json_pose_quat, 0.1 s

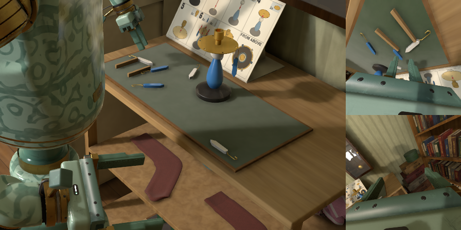R 359 -391 1085, 87 49 -7, 46 -85 -25, 110. L 95 595 814, 47 -6 -88, 1 100 -7, 27. Base. Camera 513 -1008 1656, -15 81 -56, 98 21 4
{"right": {"position": [0.359, -0.391, 1.085], "rotation": [0.255, -0.725, -0.097, -0.632], "gripper": 0.110}, "left": {"position": [0.095, 0.595, 0.814], "rotation": [0.245, -0.006, 0.969, -0.033], "gripper": 0.027}, "base": [0.000, 0.000, 0.000]}

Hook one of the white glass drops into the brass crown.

{"left": {"position": [0.087, 0.613, 0.810], "rotation": [0.227, 0.132, 0.964, -0.037]}}
